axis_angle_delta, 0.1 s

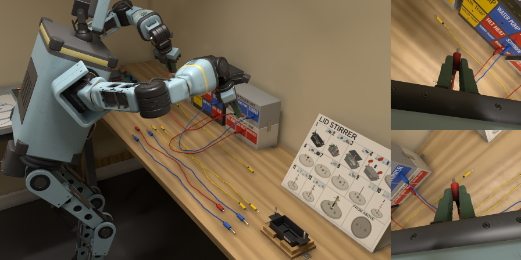R 568 -414 255, 46 -5 -89, -36 -92 -13, 12. L 499 97 260, 35 27 -90, 60 -80 0, 13. Base. Camera -167 -1725 970, 35 81 -47, 92 -39 0

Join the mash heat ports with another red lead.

right position: 0.5 2.6 -0.4; rotation: 0.65 -0.44 0.62 9.7; gripper: 0.0
left position: 1.5 -2.8 -0.2; rotation: 0.11 -0.27 -0.96 7.3; gripper: 0.0
base: 0.0 0.0 0.0
